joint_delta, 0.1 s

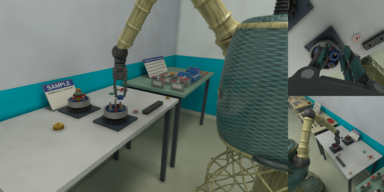R joints 142 -13 -11 112 31 -34 46, 688 -231 148, 0 -1 -100, -96 -29 0, 36. Torso joints 634. Base. Camera 386 744 483, 15 -93 -33, -98 -17 3

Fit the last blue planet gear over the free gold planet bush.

R500497503502502502502464 B500500500
